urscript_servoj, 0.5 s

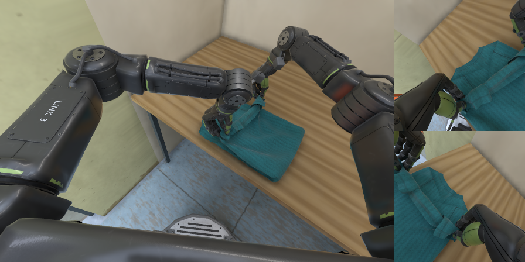R joints 83 19 -80 39 94 -82 -48, 613 -195 86, -20 -31 -93, 34 87 -36, 0, tips 15 37 125, 22 52 126, 4 52 127, -13 47 122, -28 49 110. L joints 90 7 -98 94 76 -91 135, 435 -54 85, -20 -30 -93, -66 -66 36, 2, tips 16 -34 124, 21 -50 126, 4 -52 126, -13 -47 122, -27 -49 110. Torso joints 386. Base. Head 6 54. Camera 97 6 544, 58 6 -82, 10 -100 0
servoj([1.4506, 0.3394, -1.3917, 0.6786, 1.6401, -1.4360, -0.8426]) # right
rq_move(254) # right
set_thumb([0.015, 0.037, 0.125]) # right
set_index([0.022, 0.052, 0.126]) # right
set_middle([0.004, 0.052, 0.127]) # right
set_ring([-0.013, 0.047, 0.122]) # right
set_little([-0.028, 0.049, 0.110]) # right
servoj([1.5787, 0.1138, -1.7046, 1.6371, 1.3213, -1.5884, 2.3608]) # left
rq_move(251) # left
set_thumb([0.016, -0.034, 0.124]) # left
set_index([0.021, -0.050, 0.126]) # left
set_middle([0.004, -0.052, 0.126]) # left
set_ring([-0.013, -0.047, 0.122]) # left
set_little([-0.027, -0.049, 0.110]) # left
set_torso([0.386])
set_base([0.000, 0.000, 0.0000])
set_head([0.0981, 0.9501])

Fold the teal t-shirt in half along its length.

servoj([1.4310, 0.3090, -1.3886, 0.6382, 1.6303, -1.4087, -0.8599]) # right
rq_move(255) # right
set_thumb([0.021, 0.084, 0.097]) # right
set_index([0.018, 0.024, 0.111]) # right
set_middle([0.005, 0.037, 0.118]) # right
servoj([1.5581, 0.1114, -1.7217, 1.6257, 1.3030, -1.5813, 2.3647]) # left
rq_move(255) # left
set_thumb([0.022, -0.079, 0.099]) # left
set_index([0.018, -0.024, 0.111]) # left
set_middle([0.005, -0.036, 0.118]) # left
set_base([0.000, 0.000, 0.0004])
